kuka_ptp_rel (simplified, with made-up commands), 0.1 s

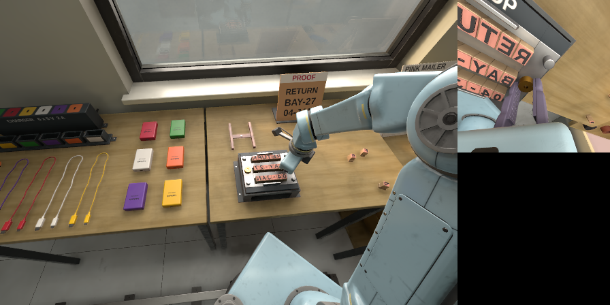R joints -34 24 6 120 -15 41 123, 388 268 84, 1 1 -100, 100 0 1, 22. Torso joints 502. Base. Camera -4 230 628, 45 35 -82, 62 -78 0

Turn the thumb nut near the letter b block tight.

GRIP(15.9)
